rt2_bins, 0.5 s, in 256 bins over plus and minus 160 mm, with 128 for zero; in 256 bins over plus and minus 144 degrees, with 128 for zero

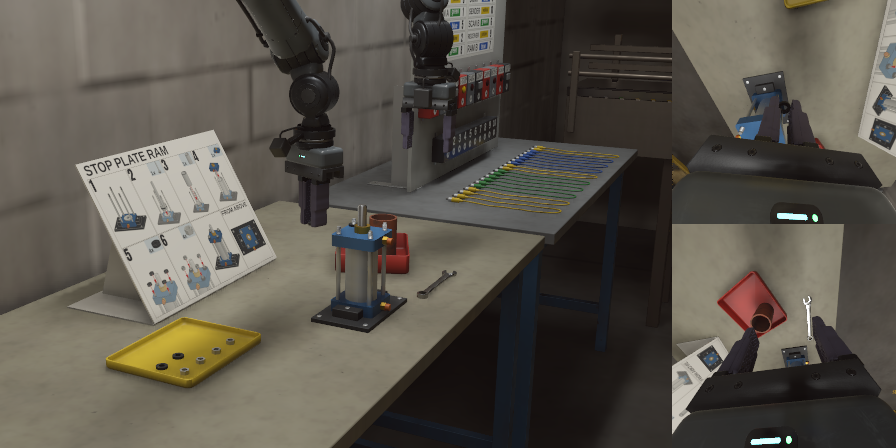R 304 -311 255, 0 0 -100, -100 0 0, 76. L 359 73 184, 0 0 -100, 93 -36 0, 16. Base. Camera -312 1336 564, 43 -86 -26, -89 -45 1

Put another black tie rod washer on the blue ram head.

0 128 128 128 128 128 128 50 110 96 124 128 128 125 222 128 128 128
